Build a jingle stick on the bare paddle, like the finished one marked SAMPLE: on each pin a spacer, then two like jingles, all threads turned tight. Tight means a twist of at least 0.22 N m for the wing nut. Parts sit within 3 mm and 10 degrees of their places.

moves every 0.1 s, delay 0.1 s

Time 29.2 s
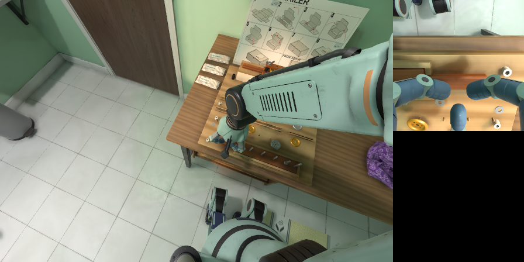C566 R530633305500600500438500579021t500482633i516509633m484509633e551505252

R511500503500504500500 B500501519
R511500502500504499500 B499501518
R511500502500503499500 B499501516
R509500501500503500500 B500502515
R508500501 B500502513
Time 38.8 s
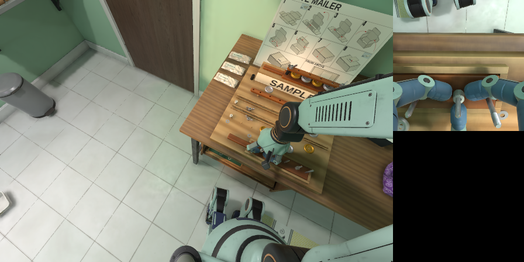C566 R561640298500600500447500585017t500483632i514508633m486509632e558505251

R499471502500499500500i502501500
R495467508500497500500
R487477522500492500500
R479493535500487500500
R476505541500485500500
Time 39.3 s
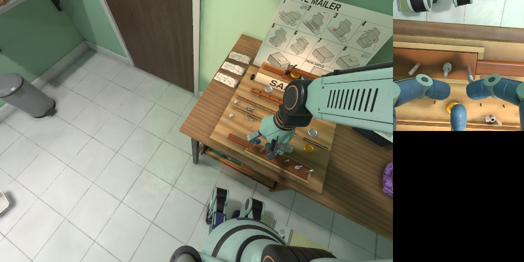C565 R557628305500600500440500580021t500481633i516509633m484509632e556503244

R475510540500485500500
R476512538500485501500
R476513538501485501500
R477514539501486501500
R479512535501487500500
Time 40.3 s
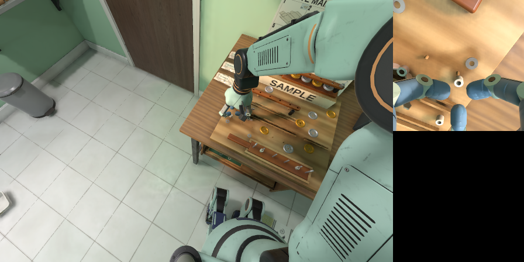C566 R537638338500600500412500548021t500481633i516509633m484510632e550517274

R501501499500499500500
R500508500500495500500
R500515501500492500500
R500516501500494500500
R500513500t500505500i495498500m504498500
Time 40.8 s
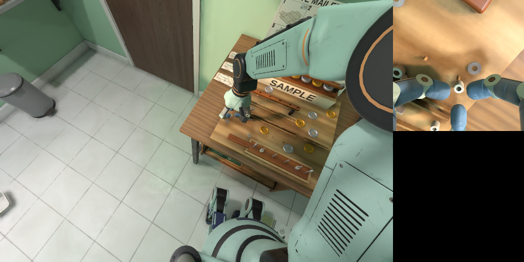C566 R537642338500600500409500541021t500481633i516509633m484510632e550518276

R500507500
R500504500t500505500i495498500m504498500
R500502500t500504500i495497500m504497500
Rt500499500i500499500m504497500
Rm504497500
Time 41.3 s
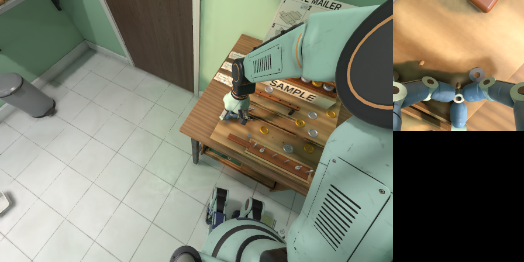C566 R537645338500600500408500540009t500487633i511507633m489506633e549520278

Rt500501499i498498498m501500499
Rt500504498i495497497m502499498
Ri494497497
R500499500m503499498
R501492499i496497498m503498498
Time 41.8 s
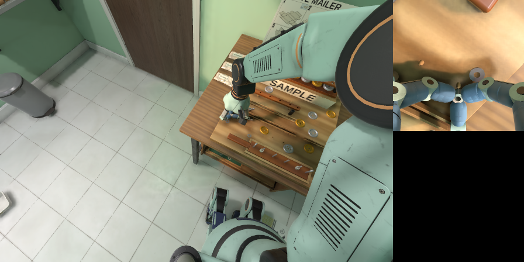C566 R537645338500600500408500540008t500487632i510506632m490506632e549520278

R504484495500501500500
R512482484500506500500
R521484473500511500500t500503498
R527487466500514500500
R529490463499515500500i496497497m504498497
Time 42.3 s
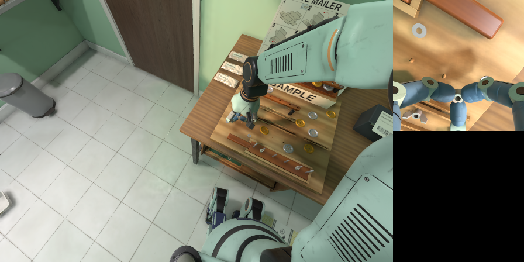C566 R545637327500600501415499553008t500487632i510506633m490505632e553512267

R530492462499515500500t500504498i495496497
R529493462499515500500i495496496
R530492461500516499500
R529492462499515499500
R528492463499515500500
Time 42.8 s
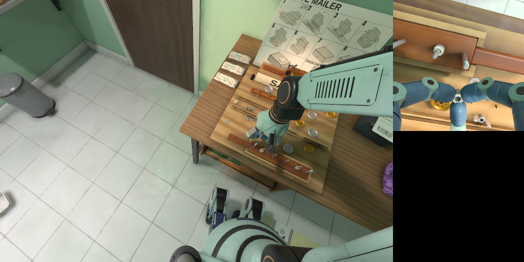C566 R562632306500600501434499575007t500487632i510506633m490505632e557504249

R527494466499514500500
R521499474499510499500
R513503483499507499500
R507503492
hold
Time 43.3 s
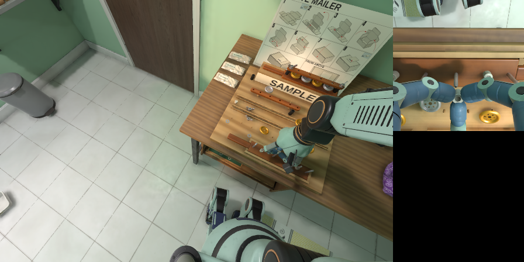C566 R571632294500600500448500585007t500487632i510506632m490505632e557502241

hold
hold
R500502500
R499504499
R499505499
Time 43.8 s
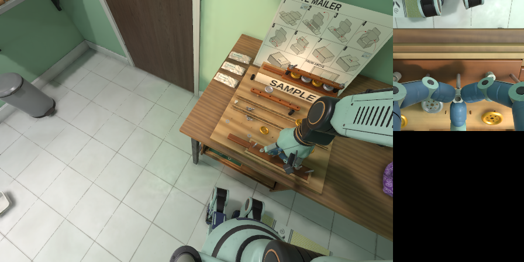C566 R572632294500600500448500585007t500487632i510506632m490505632e557502241

R499505500
R500505500
R500505500
R500506500
R500506500
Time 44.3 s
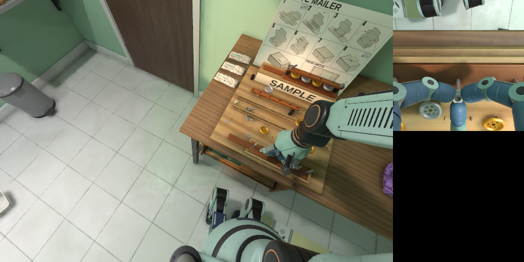C566 R571635294500600500448500585007t500487632i510506632m490505632e558503243

R500505500
R500505500
R500506500
R500506500
R500505499
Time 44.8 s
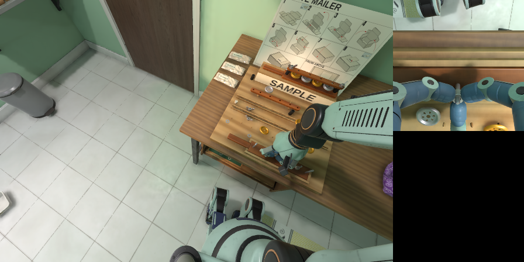C566 R571639294500600500448500585007t500487632i510506632m490505632e559504247

R500505500
R500506500
R500506500
R500504500t500502499i497498498m502498498
R500503500t500501500i499500500m501500500
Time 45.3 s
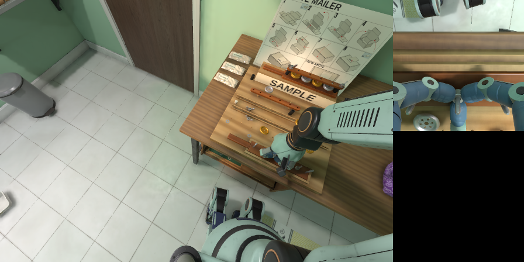C566 R571641294500600500448500585008t500487632i510506633m490505632e559505249

Rt500498500i502501500m498501500
Rt500496500i503502500m497502500
hold
Ri503501500m497502500
hold
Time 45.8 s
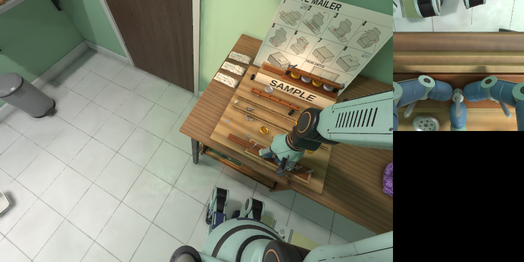C566 R571642294500600500448500585015t500483633i513508633m487507632e560505250

R500495500
R500485500
R499474503
R496466509500502500500
R491469521500504500500m500500501
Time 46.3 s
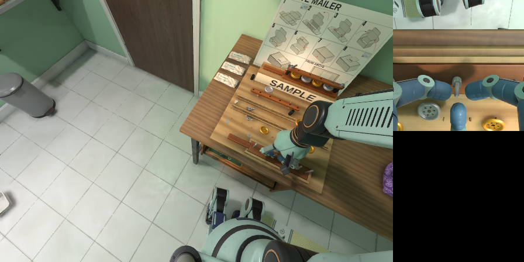C566 R571634295500600500448500585017t500483632i515508633m486508632e558503244

R485484536500506500500
R480499546500507500500
R479508548500507500500
R479510548500508500500
R478511549501508501500
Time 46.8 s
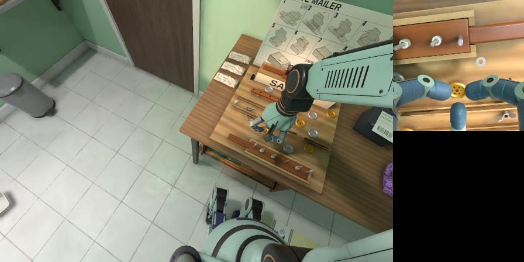C566 R560630319501600499460501592018t500483633i515508633m485508633e557507256

R479511548501508501500
R479511548501508500500
R479511547501507500500
R479511547501507500500
R481510542501507500500
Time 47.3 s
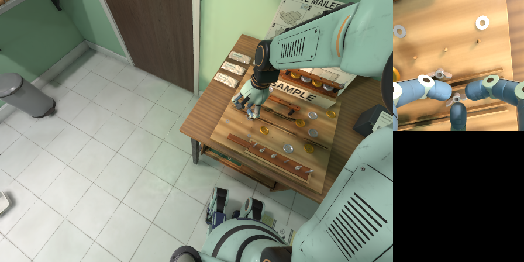C566 R549635342501600499473501596018t500483633i515508633m485508633e555516273

R486508533501506501500
R491506521501504501500
R496503509
hold
hold
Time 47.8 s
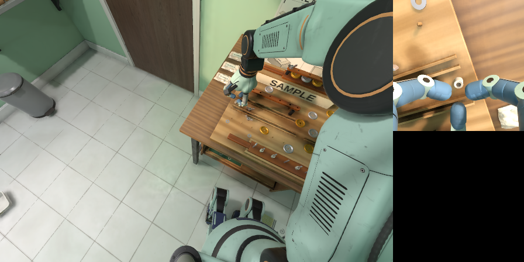C566 R543638355500600500480500598018t500483633i515508633m485508633e552525284

R501506500
R501512500
R500512500
R500510500t500505500i495497500m505497500
R500507500
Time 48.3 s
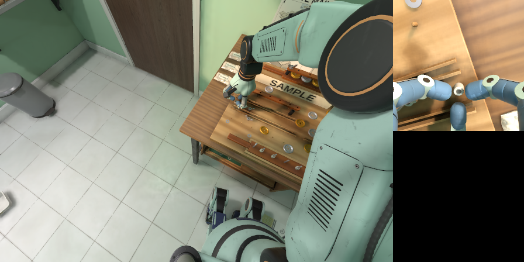C566 R544643355500600500480500598015t500484633i514508633m486508633e552527286

Rt500505500m505497499
R500501500t500504500i495497499m505497499
Rt500504500i495497500m505497500
Rt500501499i498499498m502499498
Rt500503497i495497495m505497495
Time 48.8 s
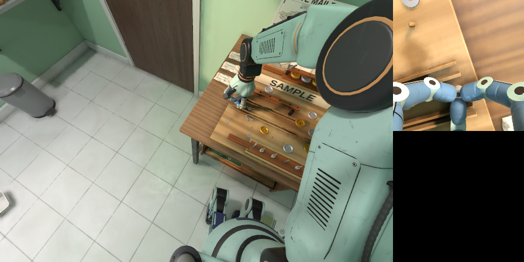C566 R544643355500600500480500598006t500489634i510505634m491505634e552527286

R500500500
hold
Rt500504497i494497496m506497496
hold
Rt500503498i495498497m505498497
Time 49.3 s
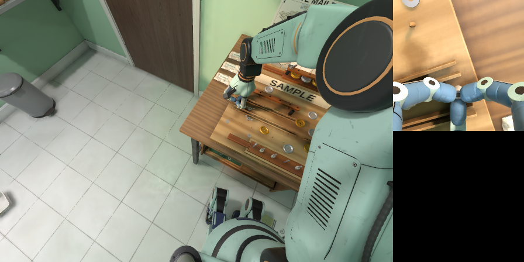C566 R544643355500600500480500598006t500488633i510505633m491505633e552527286

Rt500501499i498499499m502499499
Rt500499500i501500500m499500500
Rt500497500i503501500m497501500
Rt500495500i505503500m495503500
hold
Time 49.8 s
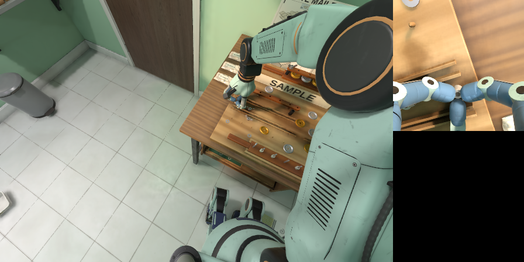C566 R544643355500600500480500598010t500486633i511506633m489506633e552527286

hold
hold
Rm499501500
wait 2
R500501500
R500502499
hold
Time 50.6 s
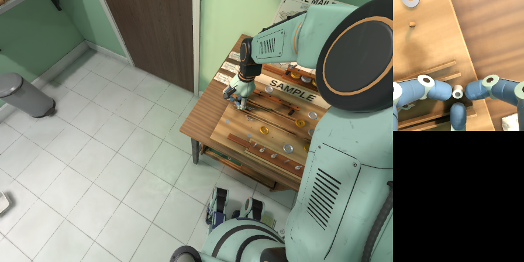C566 R544643355500600500480500598018t500483633i515508633m485508633e552527286

hold
hold
Rt500505500i495498500m505498500
hold
Rt500505500i495497500m505497500
Rt500504500i495497500m505497500
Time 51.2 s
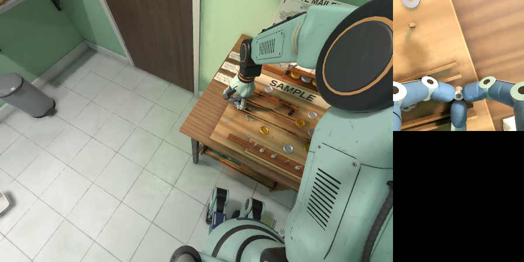C566 R544644354500600500480500598008t500488633i510506633m489507633e552527286

Rt500502500i495497500m505497500
Rt500501498i497498497m503498497
Rt500503497i495497495m505497495
hold
Ri496498497m504498497
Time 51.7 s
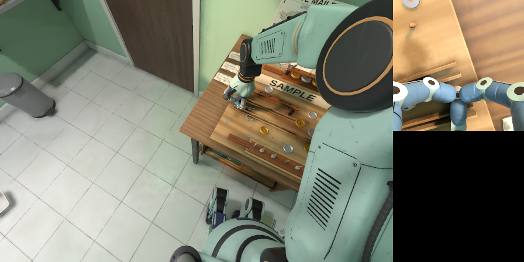C566 R544643354500600500480500598006t500488632i509505633m490506633e552527286

Rt500503498
R500501500
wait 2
R502493495500499500500
R506486489500498500500
R514486476500496500500
R520490464500495500500
R523492457500494500500
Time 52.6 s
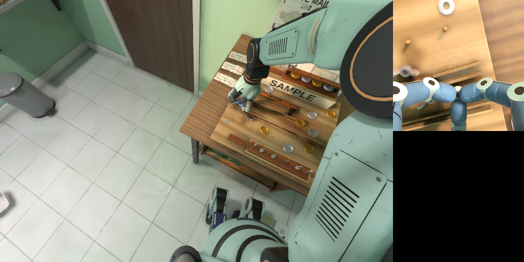C566 R548639346500600500476500597006t500488632i509505633m490506633e553522281

R524493455500493500500
R525494454499493500500
R526494454499493500500
R525493455499493500500
R525493455499493499500
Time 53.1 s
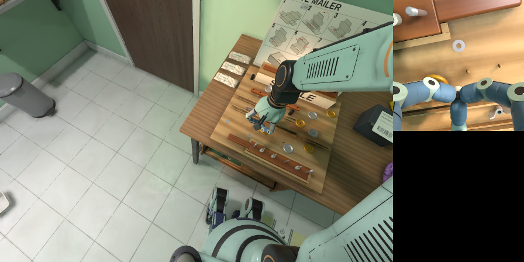C566 R562635322499600501463499593006t500488632i509505633m490506633e558510263

R525494455499493499500
R524494456499493500500
R524493456499494500500
R523493459499494499500m504497497
R519495467499495499500
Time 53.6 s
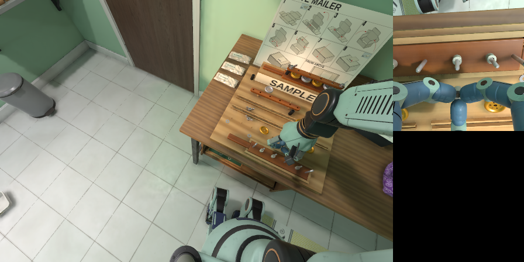C566 R577631295500600501450499587006t500488632i509505633m490506633e558502242

R514497475499496500500
R507498487
hold
hold
hold
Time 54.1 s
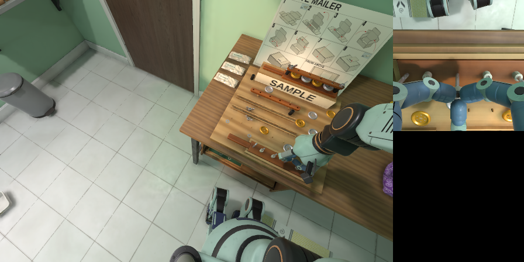C566 R581630288500600500447499585006t500488632i509505633m490506633e556501237

R501501500
R501503500
R501504500
R501505500
R500506500
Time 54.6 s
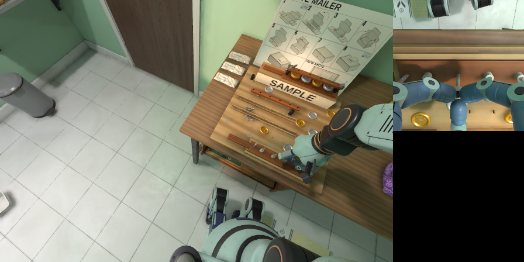C566 R581632288500600500447500585006t500488632i509505633m490506633e557502239

R500506500
R500505500
R500505500i497497497m503496497
R500506500
R500506500
